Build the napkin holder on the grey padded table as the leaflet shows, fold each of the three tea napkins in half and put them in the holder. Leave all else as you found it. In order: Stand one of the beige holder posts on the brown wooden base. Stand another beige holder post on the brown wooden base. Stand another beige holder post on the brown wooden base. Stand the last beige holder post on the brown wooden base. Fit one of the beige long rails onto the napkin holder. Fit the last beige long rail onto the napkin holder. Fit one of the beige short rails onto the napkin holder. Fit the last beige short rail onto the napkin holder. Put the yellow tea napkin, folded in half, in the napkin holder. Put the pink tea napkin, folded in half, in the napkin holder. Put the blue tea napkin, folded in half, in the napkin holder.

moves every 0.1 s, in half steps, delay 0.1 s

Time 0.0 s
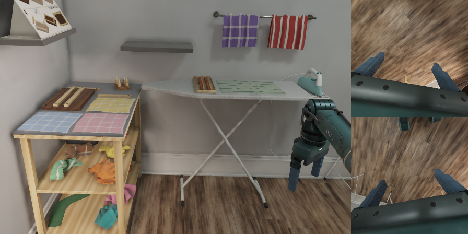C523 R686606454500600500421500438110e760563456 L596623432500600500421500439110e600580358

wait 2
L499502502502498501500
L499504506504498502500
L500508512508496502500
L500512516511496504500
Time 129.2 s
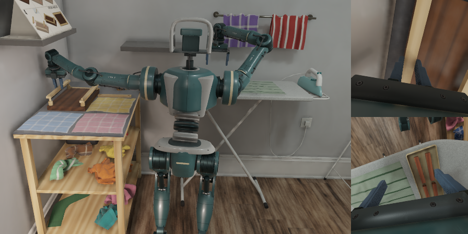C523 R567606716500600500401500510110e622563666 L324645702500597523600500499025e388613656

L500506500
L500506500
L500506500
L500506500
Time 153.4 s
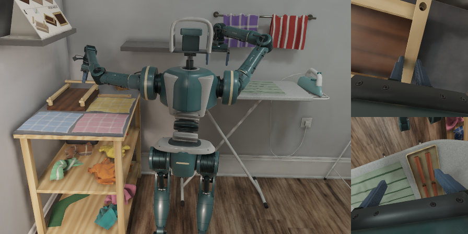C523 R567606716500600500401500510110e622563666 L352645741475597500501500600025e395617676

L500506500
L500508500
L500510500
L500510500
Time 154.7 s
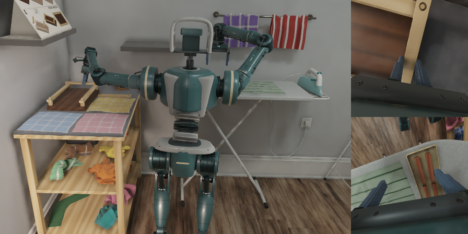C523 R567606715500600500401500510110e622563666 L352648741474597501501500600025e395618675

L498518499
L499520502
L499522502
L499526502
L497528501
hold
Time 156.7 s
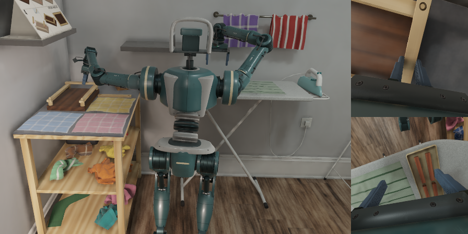C523 R567606716500600500401500510110e622563666 L352648741475597500501500600025e395618675

hold
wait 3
L500502500
L500508500
L500512500
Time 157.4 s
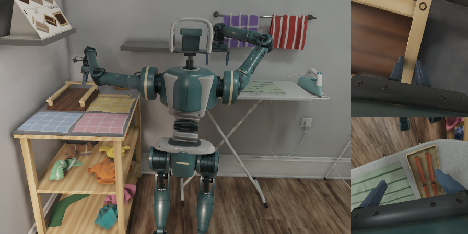C523 R567606716500600500401500510110e622563666 L352648741475597500501500600025e395617675

L500514500
L500518500
L500522500
L500524500
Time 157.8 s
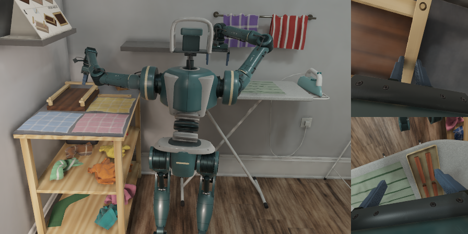C523 R567606715500600500401500510110e622563666 L352649741474596502501499600025e394618674

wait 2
L500514500496502498519
L500508500
L497502501
L499490497
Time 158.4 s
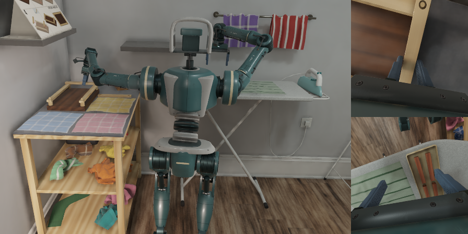C523 R567606716500600500401500510110e622563666 L352650741474597501502500600036e394618674

L501486498
L500484500
L499478502
L502474501
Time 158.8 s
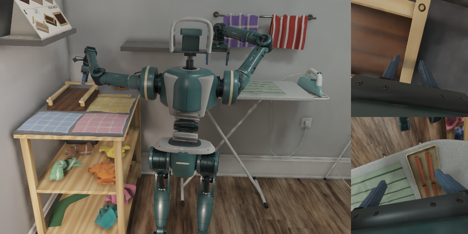C523 R567606716500600500401500510110e622563666 L352647741474597500502500600044e395617675

L510474499
L514476496
L509486496
L503496499
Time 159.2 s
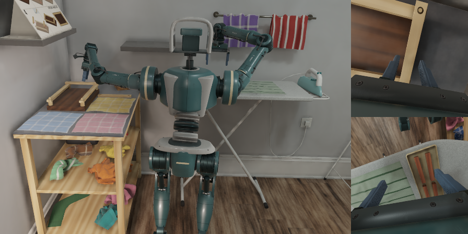C523 R567606716500600500401500510110e622563666 L354641741474597500502500600044e395616676

hold
hold
L508500498
L519500494
L534498492501498498500
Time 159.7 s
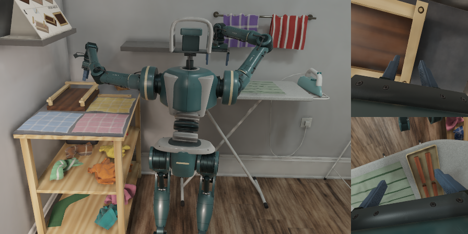C523 R567606716500600500401500510110e622563666 L355641740474597500502500600044e395616675

L548498488
L562498482499498497500
L569496479499498497500
L572496478500496496500
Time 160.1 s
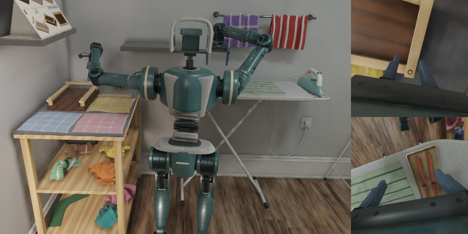C523 R567606716500600500401500510110e622563666 L365640737475597500501500600044e392617669

L572498478
L568502480
L562506484499498497500
L557510483
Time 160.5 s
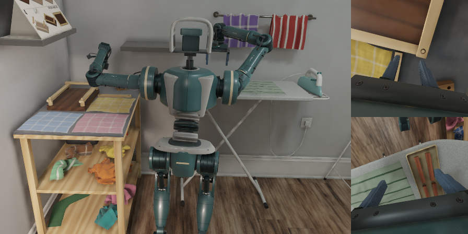C523 R567606716500600500401500510110e622563666 L380640732477597500499500600044e390616663

L552514485
L551516487499500497500
L551516487
L549516486501498498500
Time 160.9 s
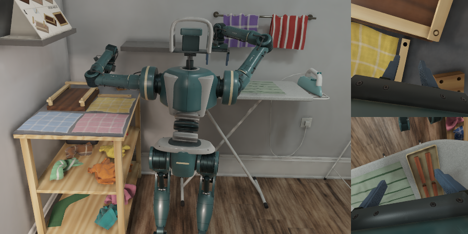C523 R567606716500600500401500510110e622563666 L392643729478598500498500600044e389616660

L545518488501498498500
L537520491
L524524493499500497500
L515528497
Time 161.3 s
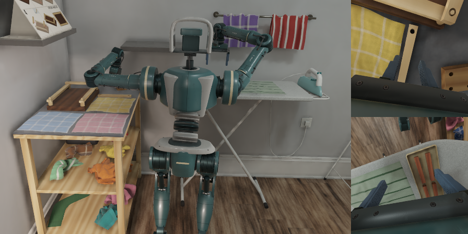C523 R567606716500600500401500510110e622563666 L401647726479598500497500600044e389616659

L509532500
L507532499
L505532498
L504528500
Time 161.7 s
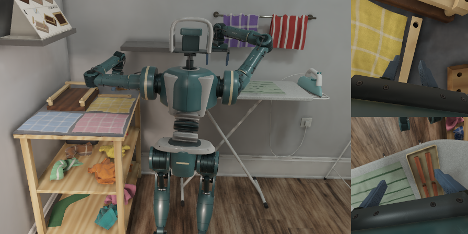C523 R567606716500600500401500510110e622563666 L404653725480598499497500600044e389616657

L504524500
L503516499
L502510501
hold
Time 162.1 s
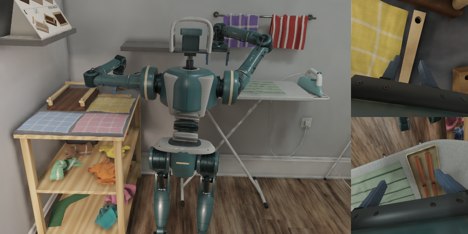C523 R567606716500600500401500510110e622563666 L405658725480598499497500600044e388616657

hold
L500500500
hold
L500500500500500500492
hold
L500502500
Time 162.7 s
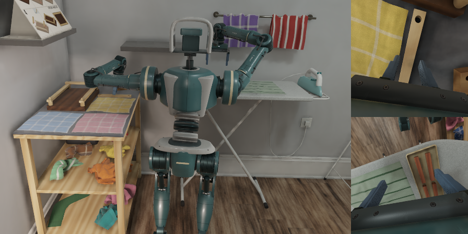C523 R567606716500600500401500510110e622563666 L405659726480598499497500600043e388616657

hold
hold
L500502500
L500506500
